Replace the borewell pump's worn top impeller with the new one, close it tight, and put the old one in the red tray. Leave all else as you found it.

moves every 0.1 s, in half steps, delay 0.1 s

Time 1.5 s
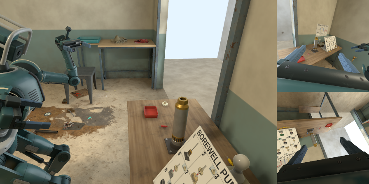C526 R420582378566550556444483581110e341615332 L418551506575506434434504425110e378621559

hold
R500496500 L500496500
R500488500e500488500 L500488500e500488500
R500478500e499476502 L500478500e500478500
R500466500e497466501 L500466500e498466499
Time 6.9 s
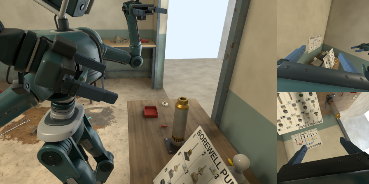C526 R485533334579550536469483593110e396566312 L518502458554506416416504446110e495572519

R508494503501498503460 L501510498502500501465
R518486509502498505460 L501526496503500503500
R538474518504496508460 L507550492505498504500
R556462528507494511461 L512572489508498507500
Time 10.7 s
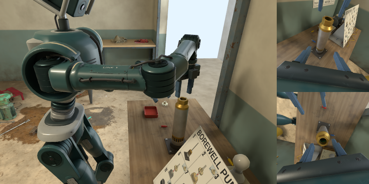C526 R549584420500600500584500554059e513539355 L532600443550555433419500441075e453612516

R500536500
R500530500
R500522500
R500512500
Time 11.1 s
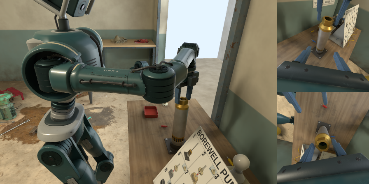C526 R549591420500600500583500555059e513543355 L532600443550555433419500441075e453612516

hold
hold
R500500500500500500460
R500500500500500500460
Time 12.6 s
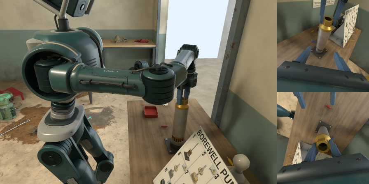C526 R549592420500600500567500574040e513543355 L532600443550555433419500441075e453612516

R501500503502388501500
R501500503502388501500
R501500503502388501500
R503500503502388501500
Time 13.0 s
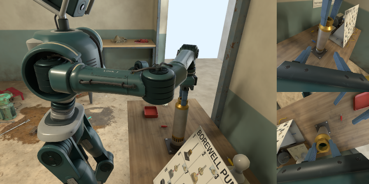C526 R549592420500600500494500600040e513543355 L532600443550555433419500441075e453612516

R503498503502388501500
R502498505502388501500
R501498504502388501500
R501498504502388501500
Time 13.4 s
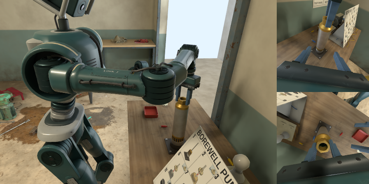C526 R549592419500600499424501565040e513543355 L532600443550555433419500441075e453612516

R501498504502386501500
R500498506502386501500
R500498506502388501500
R500498506501388503500
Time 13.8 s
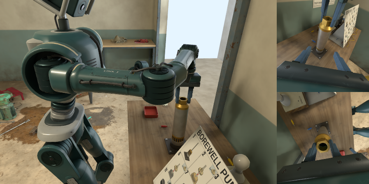C526 R549592419501600499400501490040e513543354 L532600443550555433419500441075e453612516

R498498506501386503500
R498498506501388503500
R498498506501388503500
R498498506501388503500
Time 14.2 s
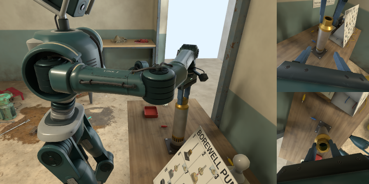C526 R550592419501600500445500416040e513543354 L532600443550555433419500441075e453612516

R496498505501386503500
R497498503501386503500e501494504
R497498503499390502500
R497498503499406502500
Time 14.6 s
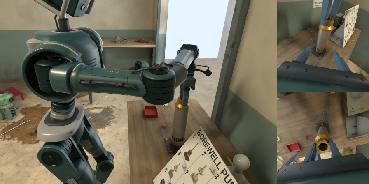C526 R550592420501600500523500403040e513543354 L532600443550555433419500441075e453613516

R497498503499428502500
R497498501499458502500
R497500501499484502500 L500500500
hold
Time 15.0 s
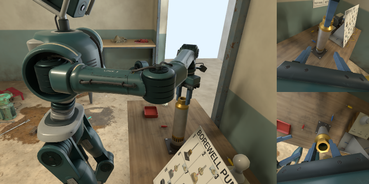C526 R550592420501600500561500421040e513543354 L532600443550555433419500441075e453613516

hold
R497500501499500502515
hold
hold
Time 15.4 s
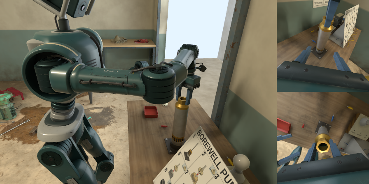C526 R549592420501600500563500422046e513543354 L532600443550555433419500441075e453613515

hold
R500500500500514500500
R500500500500540500500
R500500500500568500500
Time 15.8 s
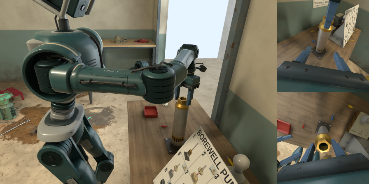C526 R549592420500600500552500415055e513543355 L532600443550555433419500441075e453613515

R500500500500592500500
R500500500500604500500
R500500500500608500500
R500500500500610500500
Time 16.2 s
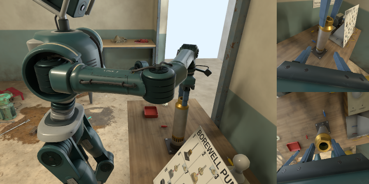C526 R549592420500600500484500401055e513543355 L532600443550555433419500441075e453613515

R500500500500610500500
R500500500500610500500
R500500500500610500500
R500500500500610500500
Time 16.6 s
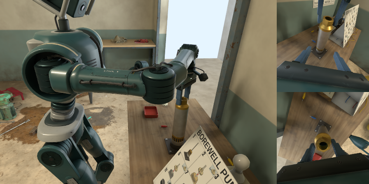C526 R549592420500600500424500435055e513543355 L532600443550555433419500441075e453613515

R500500500500608500500
R500500500500610500500
R500500500500610500500
R500500500500610500500
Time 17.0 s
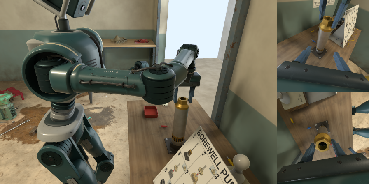C526 R549592420500600500400500508055e513543355 L532600443550555433419500441075e453613515

R500500500500610500500e500492500
R501500498500610500500
R500498500500610500500
R500500500499610502500
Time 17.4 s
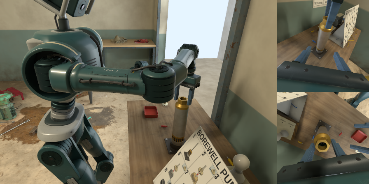C526 R549592420500600500436500577055e513542354 L532600443550555433419500441075e453612515

R500500500499610502500
R500500500500608500500
R500500500498608499500
R500500500498610499500
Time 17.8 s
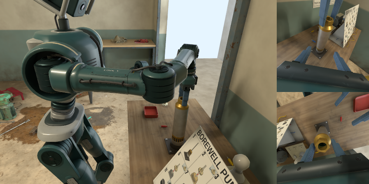C526 R549592420500600500519500598055e513542355 L532600443550555433419500441075e453612516

R500500500500610500500
R500500500500610500500
R500500500500610500500
R500500500500600500500
